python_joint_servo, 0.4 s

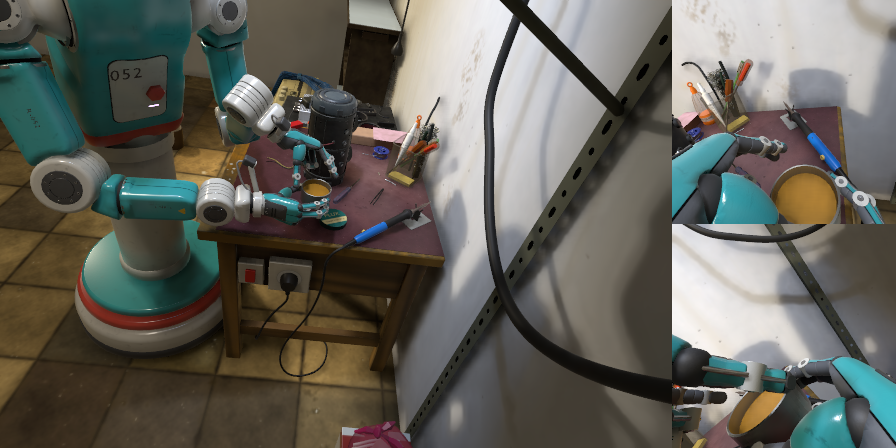R joints 37 3 -57 80 18 0 91, 369 165 535, -4 100 0, 100 4 -7, 46, tips 10 4 82, 15 59 83, 4 60 83, -7 28 37, -15 28 33. L joints 18 9 -20 138 -38 -105 97, 365 169 564, 60 -9 -80, -14 -99 0, 63, tips 10 8 81, 16 -68 83, 4 -70 82, -7 -26 44, -14 -26 39. Torso joints 19. Camera 749 -223 928, -49 59 -64, 69 71 14
right.servo_j([0.638, 0.050, -0.999, 1.402, 0.311, -0.003, 1.595])
right.gripper.move(0.046)
right.move_thumb(0.010, 0.004, 0.082)
right.move_index(0.015, 0.059, 0.083)
right.move_middle(0.004, 0.060, 0.083)
right.move_ring(-0.007, 0.028, 0.037)
right.move_little(-0.015, 0.028, 0.033)
left.servo_j([0.317, 0.158, -0.350, 2.414, -0.661, -1.841, 1.693])
left.gripper.move(0.063)
left.move_thumb(0.010, 0.008, 0.081)
left.move_index(0.016, -0.068, 0.083)
left.move_middle(0.004, -0.070, 0.082)
left.move_ring(-0.007, -0.026, 0.044)
left.move_little(-0.014, -0.026, 0.039)
torso.move(0.019)

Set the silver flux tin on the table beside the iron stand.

right.servo_j([0.638, 0.050, -0.998, 1.406, 0.310, -0.006, 1.595])
right.gripper.move(0.031)
right.move_thumb(0.013, 0.034, 0.076)
right.move_index(0.015, 0.045, 0.082)
right.move_middle(0.003, 0.044, 0.080)
right.move_little(-0.014, 0.028, 0.033)
left.servo_j([0.284, 0.183, -0.360, 2.363, -0.647, -1.782, 1.766])
left.move_thumb(0.010, 0.008, 0.082)
left.move_index(0.016, -0.069, 0.083)
